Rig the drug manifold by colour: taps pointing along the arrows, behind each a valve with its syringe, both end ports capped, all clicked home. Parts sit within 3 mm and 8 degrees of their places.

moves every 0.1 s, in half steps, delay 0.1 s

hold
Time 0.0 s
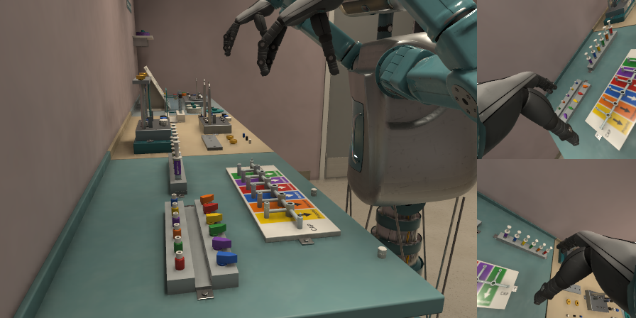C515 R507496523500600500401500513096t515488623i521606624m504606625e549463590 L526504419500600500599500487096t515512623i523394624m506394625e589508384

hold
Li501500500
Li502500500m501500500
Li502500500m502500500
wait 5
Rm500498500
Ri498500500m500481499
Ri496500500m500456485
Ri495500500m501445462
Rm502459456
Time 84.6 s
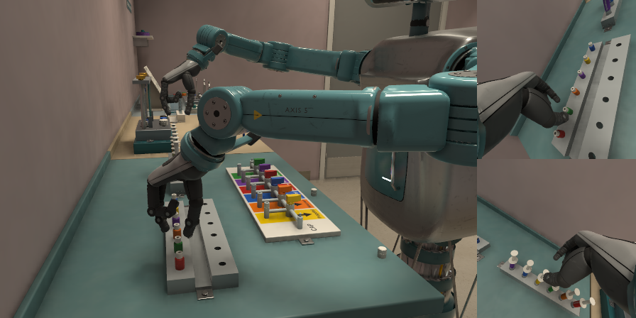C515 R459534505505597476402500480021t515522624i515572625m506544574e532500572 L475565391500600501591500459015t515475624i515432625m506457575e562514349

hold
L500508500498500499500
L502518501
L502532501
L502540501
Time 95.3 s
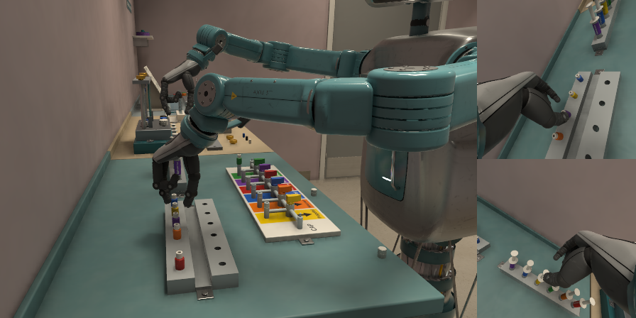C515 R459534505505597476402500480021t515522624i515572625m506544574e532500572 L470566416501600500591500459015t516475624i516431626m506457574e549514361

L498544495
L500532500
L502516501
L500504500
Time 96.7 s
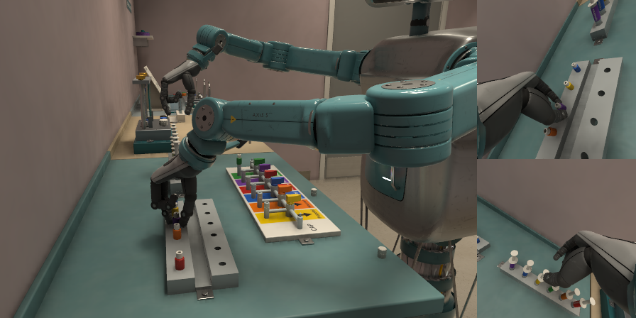C515 R459534505505597476402500480021t515522624i515572625m506544574e532500572 L470572415500600500591500459004t515468624i516441626m506457574e550518361

Lt501495499i501507498
Lt502486495i503516493m500500497
Lt503477490i505525488
Lt503475490i505525488m500500497
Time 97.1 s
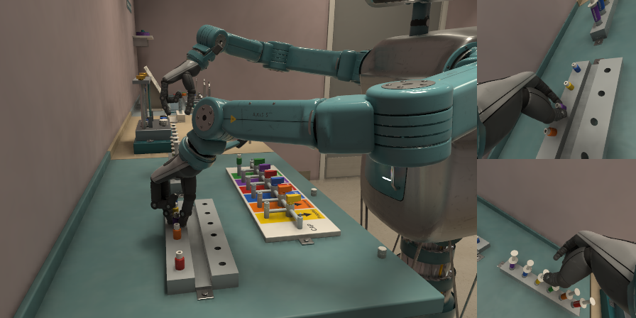C515 R459535505505597476402500480021t515522624i515572625m506544574e532500572 L470572415500600500591500459002t515467624i516444626m506457573e550518361

L502490501t503474489i505525488m500500497
L501474503t503475490m500500497
L506462513m500500497
L516458536m500500497
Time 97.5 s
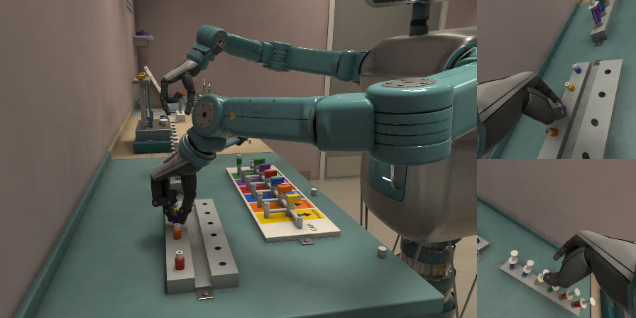C515 R459534505505597476402500480021t515522624i515572625m506544574e532500572 L470569415500600500591500459001t515466624i516444625m506456569e550516361

L527466564
L537476587m500500497e481484523
L545486601e475488531
L545490605m500500497e469492542
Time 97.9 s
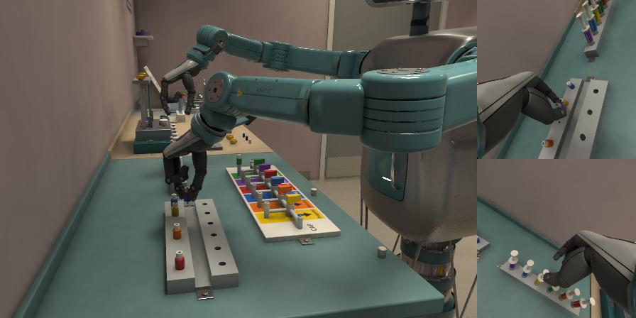C515 R459534505505597476402500480021t515522624i515572625m506544574e532500572 L477563430500600500591500459001t515466624i516444625m507456566e546513366

L547494606e469496546
L547492606e469496552
L548490604m500499499e468496563
L545492605e467496569
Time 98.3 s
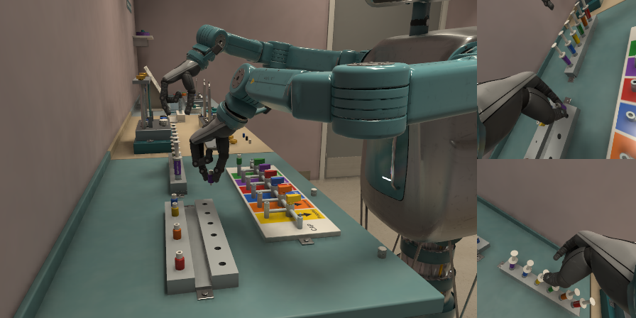C515 R459534505505597476402500480021t515522624i515572625m506544574e532500572 L487561453500600500591500459001t515466624i516444625m507456564e539512377

L545492605e469496576
L545492605e472496579
L545494601e477498583
L542500593e484500582
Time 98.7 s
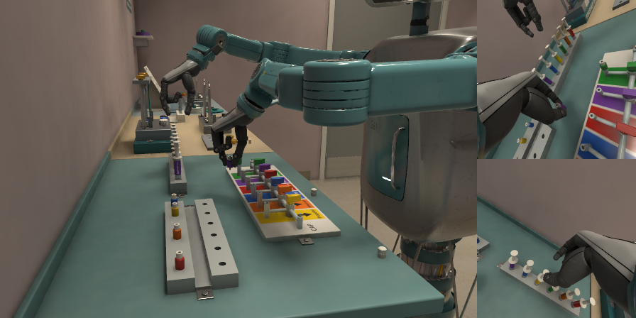C515 R459535505505597477402500480021t515522624i515572625m506544574e532500572 L497559475500600500591500459002t515466624i516444625m507455563e533511395

L532508574
L520520544502500501500
L510522519
L502512505
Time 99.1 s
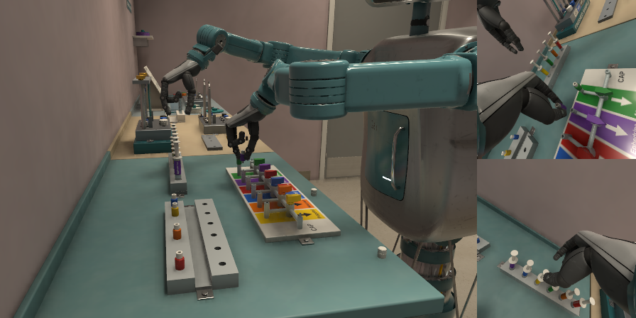C515 R459534505505597476402500480021t515522624i515572625m506544574e532500572 L503562488500600500591500460002t515466624i516444625m507455563e532513404

hold
L500500500
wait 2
L498504499
L497508501498500499500
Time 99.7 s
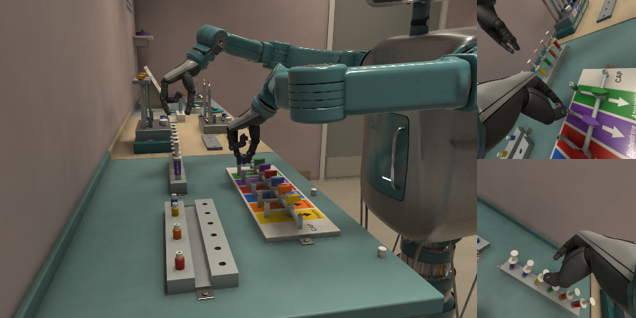C515 R459534505505597476402500480021t515522624i515572625m506544574e532500572 L503563488500600500591500459002t515466624i516444625m507455563e532514404

L498512499
L500512500
L500512500
L502512501
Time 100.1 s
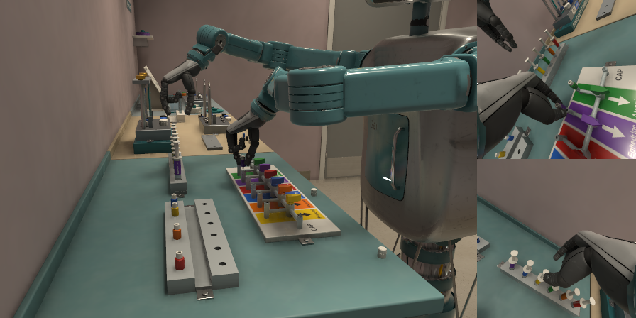C515 R459534505505597476402500480021t515522624i515572625m506544574e532500572 L502565488500600500591500460002t515466624i516444625m507455563e532515405

L500508500
hold
hold
L500508500
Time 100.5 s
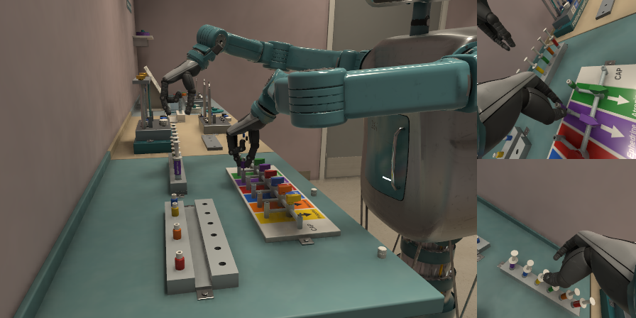C515 R459534505505597476402500480021t515522624i515572625m506544574e532500572 L502566488500600500591500459002t515466624i516444625m507455563e532515405

L501510498
L501512498
L501514498
L501514498
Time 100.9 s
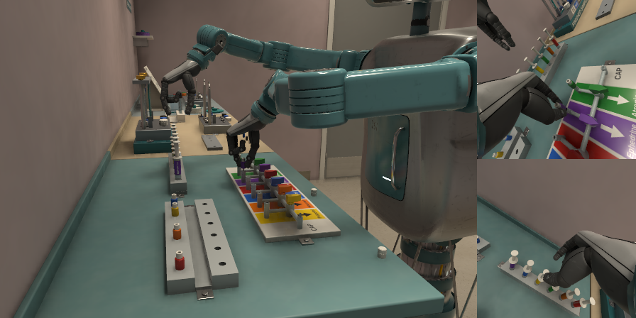C515 R459534505505597476402500480021t515522624i515572625m506544574e532500572 L503566488500600500591500459001t515466624i516444625m507455563e532516405

hold
hold
L501518498t505467484i507532482
L501522498t505465483i507534481
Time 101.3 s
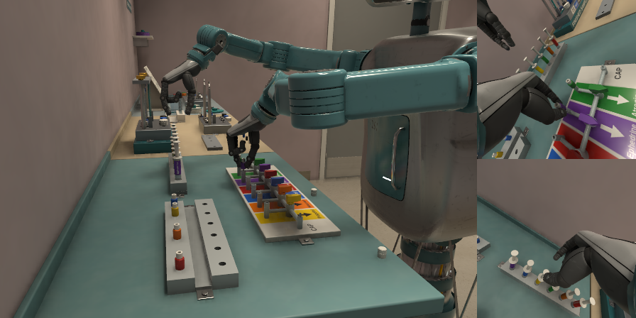C515 R459534505505597476402500480021t515522624i515572625m506544574e532500572 L503566488500600500591500459001t515466624i516444625m507455563e532516405

L501524496
L501526496
L501522496
L501524496i507535480
